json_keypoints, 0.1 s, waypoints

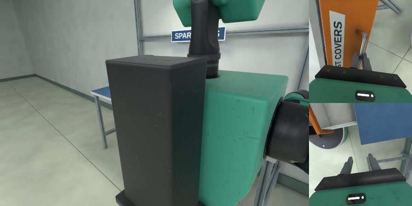R 481 -174 877, -1 0 -100, 100 -1 -1, 50. L 268 185 684, 82 0 -58, -58 0 -82, 12. Base. Camera -323 -200 1332, 67 66 -36, 69 -72 -5
{"right": {"points": [482.1, -173.5, 997.3, 446.0, -173.6, 877.6, 515.7, -174.2, 876.9]}, "left": {"points": [170.4, 184.6, 752.8, 259.3, 185.2, 670.6, 277.6, 185.2, 696.5]}, "base": [0.0, 0.0, 0.000]}

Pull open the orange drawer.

{"right": {"points": [482.9, -174.1, 996.7, 446.7, -174.3, 877.1, 516.4, -174.9, 876.3]}, "left": {"points": [159.7, 183.7, 754.0, 251.3, 183.5, 675.8, 263.0, 183.5, 692.0]}, "base": [-0.8, -0.6, 0.000]}
